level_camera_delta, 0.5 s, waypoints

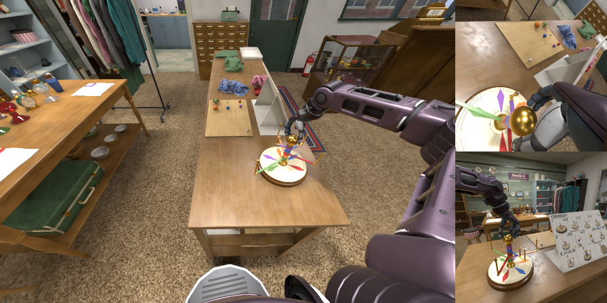R 259 398 448, 7 96 -25, -27 27 92, 53, tips 13 7 105, 20 72 105, 5 72 105, -8 34 55, -18 33 49. Base. Head -10 47. Camera 588, 0 73 68, 100 0 0

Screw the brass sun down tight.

R500500500500385500501t500500500i500500500m500500500r500500501l501500501
